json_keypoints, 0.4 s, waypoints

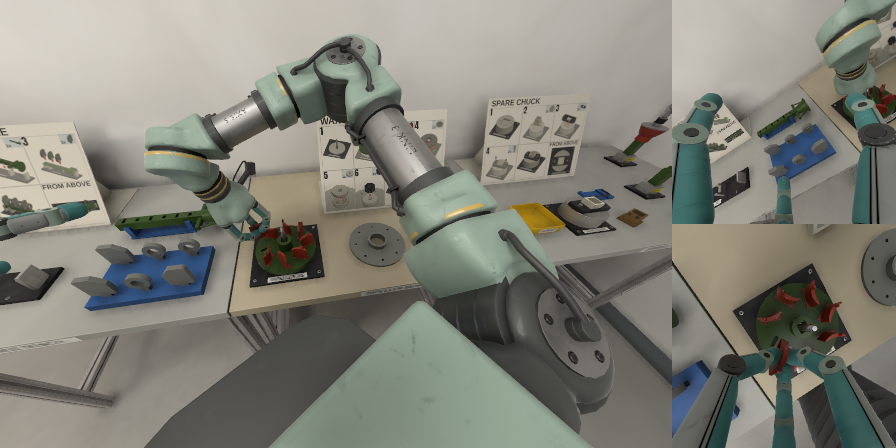R 491 -139 123, 6 -32 -95, -100 0 -6, 4, tips 0 -12 147, 8 5 145, -8 5 145. L 465 126 349, 73 -56 -40, -61 -79 0, 142, tips 0 82 147, 71 -41 147, -71 -41 147. Base. Head -40 46. Camera 88 -49 518, 54 -45 -72, -64 -77 0
{"right": {"points": [483.7, -100.7, 236.8, 502.5, -138.7, 123.9, 478.6, -138.7, 122.5], "thumb": [0.0, -11.9, 146.6], "index": [7.7, 4.8, 145.3], "middle": [-7.7, 4.6, 145.3]}, "left": {"points": [377.9, 193.3, 396.2, 416.0, 61.9, 348.8, 514.6, 190.6, 348.4], "thumb": [0.0, 82.0, 146.6], "index": [71.1, -41.0, 146.5], "middle": [-71.1, -41.0, 146.5]}, "base": [0.0, 0.0, 0.000], "head": [-0.690, 0.796]}

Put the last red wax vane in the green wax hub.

{"right": {"points": [490.9, -99.8, 191.2, 508.3, -137.9, 78.3, 488.3, -138.7, 77.3], "thumb": [0.0, -1.8, 141.6], "index": [4.6, -2.1, 142.3], "middle": [-4.5, -3.2, 141.6]}, "left": {"points": [378.0, 192.0, 396.3, 416.0, 60.7, 348.7, 514.7, 189.2, 348.6]}}
